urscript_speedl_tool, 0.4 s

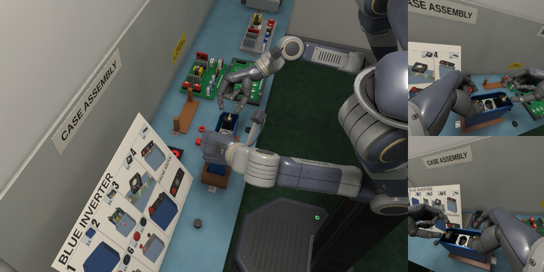R 89 732 678, -26 69 -68, -94 -2 34, 17, tips 15 24 124, 15 70 125, 6 43 74, -10 40 66, -22 40 59. L 58 731 573, 16 68 71, 97 2 -24, 18, tips 15 -24 124, 15 -70 126, 6 -43 74, -10 -40 66, -22 -39 60. Base. Camera 950, 2 79 62, 100 -2 0

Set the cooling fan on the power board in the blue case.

speedl(in_tool([0.004, 0.002, -0.016, 0.10, -0.14, -0.09]), a=5) # right
rq_move(168) # right
set_thumb([0.000, -0.028, 0.000]) # right
set_index([0.000, 0.026, 0.000]) # right
set_middle([0.000, 0.000, 0.000]) # right
set_ring([0.000, 0.000, 0.000]) # right
set_little([0.000, 0.000, 0.000]) # right
speedl(in_tool([-0.008, -0.015, -0.058, 0.04, 0.02, -0.05]), a=5) # left
rq_move(171) # left
set_thumb([0.000, 0.024, 0.000]) # left
set_index([0.000, -0.024, -0.001]) # left
set_middle([0.000, 0.000, 0.000]) # left
set_ring([0.000, 0.000, 0.000]) # left
set_little([0.000, 0.000, 0.000]) # left
set_base([0.000, 0.000, 0.000])
